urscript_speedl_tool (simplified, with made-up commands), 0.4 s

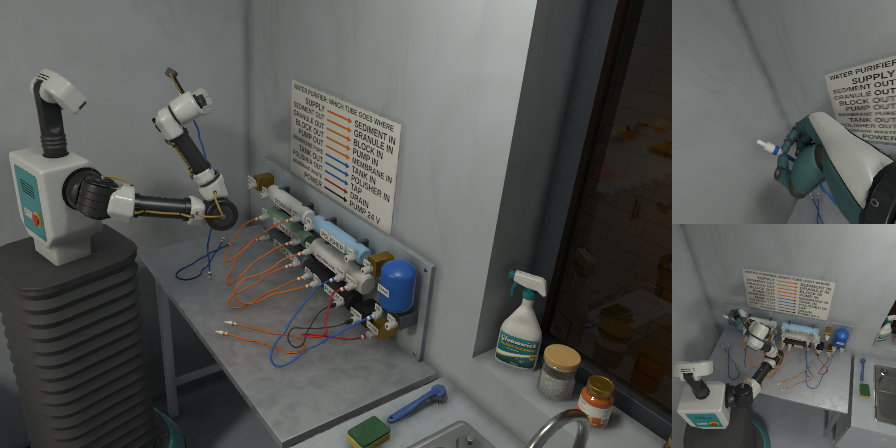R -437 501 1828, -59 43 69, 67 -22 71, 0, tips 17 36 107, 19 52 108, 7 45 63, -10 43 56, -22 42 51. Base. Camera 1970, 2 44 90, 100 -5 0

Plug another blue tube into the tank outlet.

speedl(in_tool([0.012, 0.003, -0.004, 0.04, 0.02, 0.01]), a=5)
rq_move(255)
set_thumb([0.000, -0.011, 0.006])
set_index([-0.002, 0.011, 0.008])
set_middle([0.000, 0.000, 0.000])
set_ring([0.000, 0.000, 0.000])
set_little([0.000, 0.000, 0.000])
set_base([0.000, 0.000, 0.000])
